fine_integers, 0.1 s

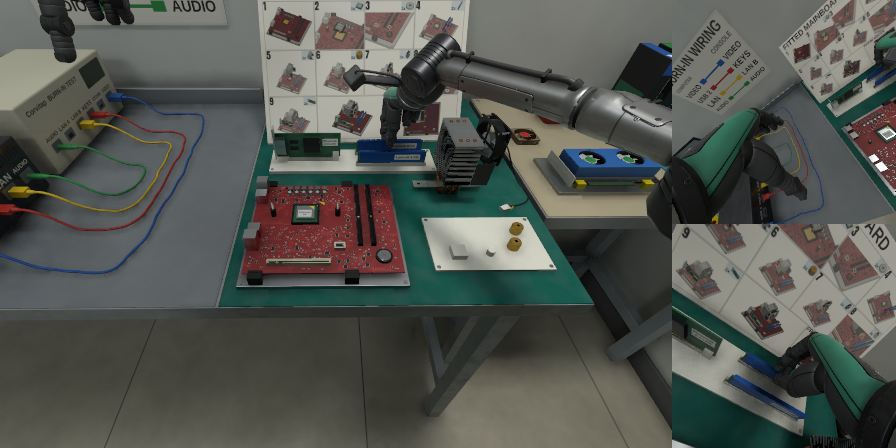R 771 -124 46, 9 0 -100, 100 1 9, 0, tips 15 40 124, 25 54 126, 6 54 125, -10 40 59, -21 40 54. L 572 233 298, 0 0 -100, -100 0 0, 96, tips 15 12 123, 21 -106 124, 4 -106 125, -13 -107 122, -28 -104 102. Base. Camera 191 -2 402, 70 -2 -72, -2 -100 1
77141,-12416,4567,21713,21830,997,0,1524,4018,12411,2460,5422,12630,618,5435,12496,-951,3983,5926,-2111,4032,5392,57199,23312,29776,22213,-22204,-7,9600,1512,1201,12308,2107,-10566,12423,401,-10620,12530,-1250,-10690,12154,-2810,-10439,10221,0,0,0

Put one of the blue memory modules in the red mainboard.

77170,-12513,5613,21702,21840,979,0,2339,9022,8812,1618,2502,10997,410,3103,10848,-953,4087,5696,-2086,4015,5247,57181,23312,29784,22215,-22207,-3,9600,1512,1201,12308,2107,-10566,12423,401,-10620,12530,-1250,-10690,12154,-2810,-10439,10221,-5,2,2
